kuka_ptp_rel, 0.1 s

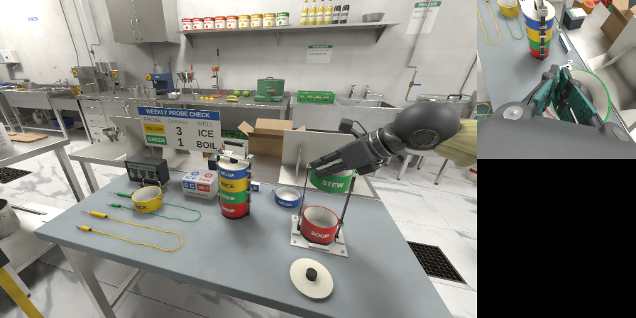R joints 150 80 60 133 99 61 26, 586 -283 274, 62 40 -68, 52 -86 -3, 4. Torso joints 451. Head -6 26. Camera 142 -10 531, 89 -9 -44, -10 -99 0

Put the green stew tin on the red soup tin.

PTP_REL {A1 -0.39, A2 0.34, A3 -0.39, A4 0.48, A5 -0.79, A6 -0.45, A7 0.19}
GRIP(0.0)
